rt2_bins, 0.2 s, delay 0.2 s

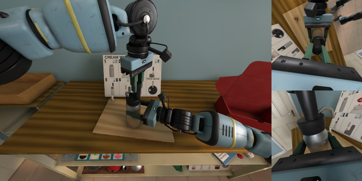R 492 14 135, 43 89 -15, 90 -43 1, 68. L 490 -6 256, 1 1 -100, -76 65 0, 26. Base. Head 0 38. Camera 200 0 463, 79 0 -61, 0 -100 0

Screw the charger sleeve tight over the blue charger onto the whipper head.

0 128 128 128 128 128 128 111 128 128 128 128 129 107 207 128 128 128 128 128
